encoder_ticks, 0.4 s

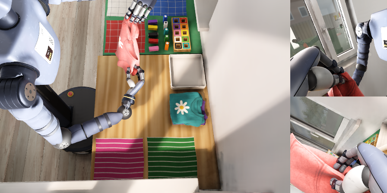R joints 8 17 -30 85 132 -47 -12, 447 25 971, -30 92 26, 95 31 0, 19, tips 15 31 124, 21 65 126, 4 66 125, -12 62 122, -27 63 109. L joints 68 22 -30 75 131 -108 -34, 451 94 1264, -54 -35 -77, 26 80 -54, 0, tips 13 -44 125, 23 -52 126, 2 -52 127, -13 -47 122, -28 -49 109. Torso joints 775. Base. Camera 487 -534 1985, 2 37 -93, 100 -3 1
2133,2246,1708,3015,3549,1514,1913,19,15,31,124,21,65,126,4,66,125,-12,62,122,-27,63,109,2816,2297,1704,2905,3542,814,1662,0,13,-44,125,23,-52,126,2,-52,127,-13,-47,122,-28,-49,109,775,0,0,2048

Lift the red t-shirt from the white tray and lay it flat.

2141,2245,1712,3001,3552,1505,1912,53,15,12,125,21,82,126,4,82,126,-12,77,122,-28,82,110,2816,2297,1704,2905,3542,814,1662,0,20,-80,107,18,-31,116,5,-39,120,-13,-47,122,-27,-50,109,775,0,0,2048
